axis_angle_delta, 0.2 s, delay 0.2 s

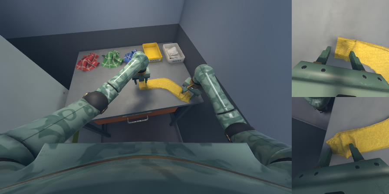R 461 -278 825, 2 1 -100, 72 70 2, 56. L 556 35 844, 14 3 -99, 18 -98 0, 60. Base. Head 0 60. Camera 124 0 1384, 50 0 -87, 0 -100 0

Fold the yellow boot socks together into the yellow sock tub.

right position: 0.0 0.0 0.0
left position: -0.6 2.8 3.0; rotation: -0.05 -0.41 -0.91 2.0
base: 0.0 0.0 0.0
